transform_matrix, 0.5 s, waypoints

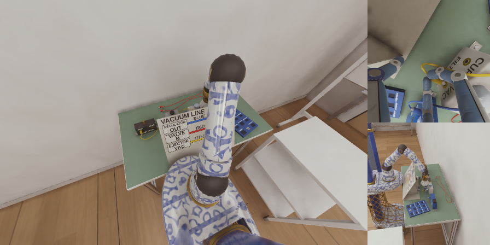R 459 -215 50, 0 -1 -100, 100 2 0, 38, tips 0 -64 147, 8 1 137, -9 1 138. Base. Head -22 54. Camera 8 123 718, 55 -22 -81, -37 -93 0
matrix: -0.022 1.000 -0.004 0.459 1.000 0.022 -0.006 -0.215 -0.006 -0.004 -1.000 0.050; gripper: 0.038; thumb: 0.000 -0.064 0.147; index: 0.008 0.001 0.137; middle: -0.009 0.001 0.138
base: 0.000 0.000 0.000
head: -0.384 0.941

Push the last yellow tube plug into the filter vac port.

matrix: -0.015 0.999 0.046 0.471 1.000 0.015 -0.006 -0.219 -0.007 0.046 -0.999 0.046; gripper: 0.022; index: 0.000 0.000 0.133; middle: 0.000 0.000 0.133
